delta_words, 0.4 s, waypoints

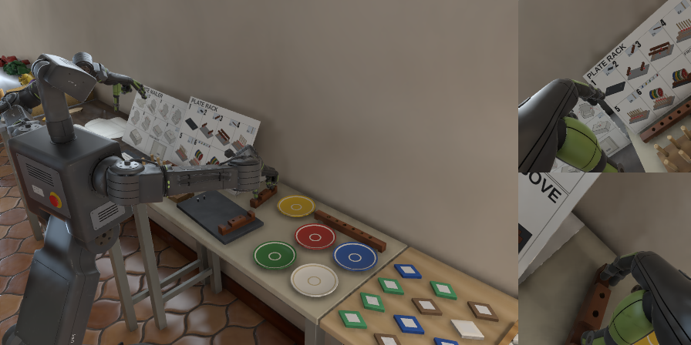R -16 957 1555, -1 100 0, 60 0 80, 72, tips 15 3 125, 24 90 126, 6 90 125, -10 40 66, -21 39 60. L -506 651 1714, 14 98 11, -76 18 -62, 96, tips 15 12 123, 23 -106 124, 6 -106 125, -10 -40 66, -21 -39 60. Base. Camera 998, -2 49 87, 100 3 0

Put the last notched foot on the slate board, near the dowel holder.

R down 10 tipaway 0 close 2t500502500i500498500m500497500r500500500l500500500 L right 0t500500500i499500500r500500501l500500500
